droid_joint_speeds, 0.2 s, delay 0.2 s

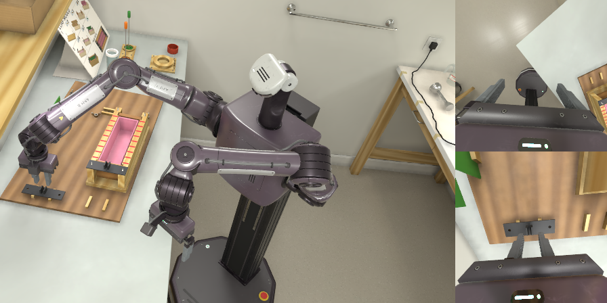R joints -56 138 14 65 -50 42 77, 546 -516 89, -1 0 -100, -58 82 1, 30. L joints 143 6 -127 80 -74 57 154, 511 52 327, 0 0 -100, 0 -100 0, 110. Torso joints 729. Base. Camera 990 458 1280, -61 -38 -69, -65 74 17

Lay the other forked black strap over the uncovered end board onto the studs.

[-0.04, 0.01, 0.00, -0.04, 0.02, 0.02, 0.00, 0.73, -0.01, -0.01, -0.01, -0.02, 0.00, 0.01, -0.01, 0.00, 0.000, 0.000, 0.000, 0.00]
